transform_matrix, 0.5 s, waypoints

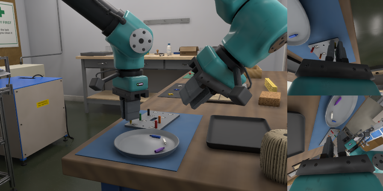R 705 -112 104, -13 68 -72, -79 37 49, 14. L 718 67 33, 0 1 -100, 30 95 1, 9. Camera 249 -349 224, 77 60 -22, 62 -79 -2
right matrix: -0.603 -0.786 -0.132 0.705 -0.634 0.373 0.677 -0.112 -0.483 0.493 -0.724 0.104; gripper: 0.014
left matrix: -0.953 0.302 0.000 0.718 0.302 0.953 0.007 0.067 0.002 0.007 -1.000 0.033; gripper: 0.009

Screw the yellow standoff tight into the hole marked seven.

right matrix: -0.603 -0.786 -0.132 0.706 -0.634 0.373 0.677 -0.112 -0.483 0.493 -0.724 0.104
left matrix: -0.822 -0.569 -0.006 0.718 -0.569 0.822 0.004 0.067 0.003 0.006 -1.000 0.033; gripper: 0.013
